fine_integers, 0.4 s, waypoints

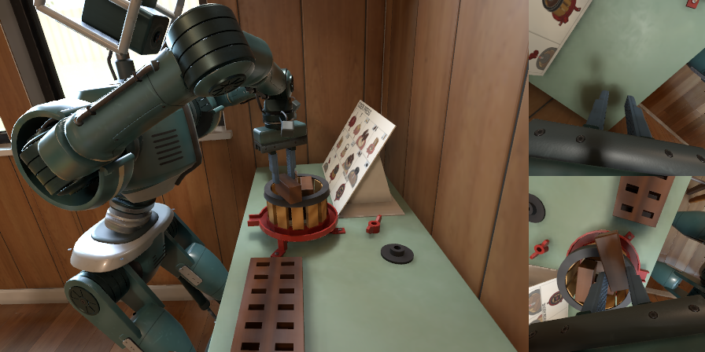R 340 57 199, 0 0 -100, -81 -59 0, 29. L 255 449 168, 1 -1 -100, -77 -64 0, 26. Base. Camera 487 -607 480, -26 89 -38, 97 24 -10
33956,5693,19913,-27996,14218,11,2921,25539,44859,16843,28347,-13386,158,2627,0,0,0

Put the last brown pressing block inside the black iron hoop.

30898,12968,19913,-24460,19707,81,1522,25546,44871,16820,28346,-13387,176,2627,52,-45,-3
